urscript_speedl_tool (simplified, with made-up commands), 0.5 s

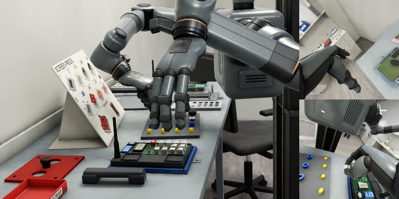R -6 342 1355, 27 96 6, 80 -19 -56, 1, tips 16 34 123, 24 57 125, 6 44 70, -13 40 62. L 31 211 783, 1 100 -2, 41 2 91, 96, tips 17 13 122, 29 -106 123, 6 -107 125, -18 -107 121. Base. Camera 460, -1 23 97, 100 6 0

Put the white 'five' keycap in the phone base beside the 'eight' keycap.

right: speedl(in_tool([-0.168, 0.146, 0.039, -0.04, 0.07, -0.04]), a=5)
right: rq_move(255)
right: set_thumb([0.000, 0.000, 0.000])
right: set_index([0.000, 0.000, 0.000])
right: set_middle([0.000, 0.000, 0.000])
right: set_ring([0.000, 0.000, 0.000])
left: speedl(in_tool([0.000, 0.000, 0.000, 0.00, 0.00, 0.00]), a=5)
left: rq_move(0)
left: set_thumb([0.000, 0.000, 0.000])
left: set_index([0.000, 0.000, 0.000])
left: set_middle([0.000, 0.000, 0.000])
left: set_ring([0.000, 0.000, 0.000])
set_base([0.000, 0.000, 0.000])
